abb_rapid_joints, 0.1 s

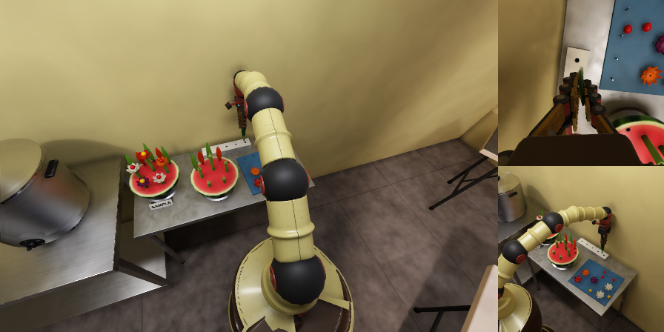R joints 26 53 14 49 0 63 70, 747 -354 190, 1 -1 -100, -99 11 -1, 6. Torso joints 299. Camera 40 142 983, 47 -36 -81, -60 -80 0
MoveAbsJ [26.3,52.6,14.0,49.5,0.0,62.9,70.3], vmax, fine, tool0;
g_MoveTo 6.2;
Set_torso [299.4];

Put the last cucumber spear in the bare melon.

MoveAbsJ [25.3,48.6,15.3,53.1,-0.3,62.4,53.0], vmax, fine, tool0;
g_MoveTo 0.0;
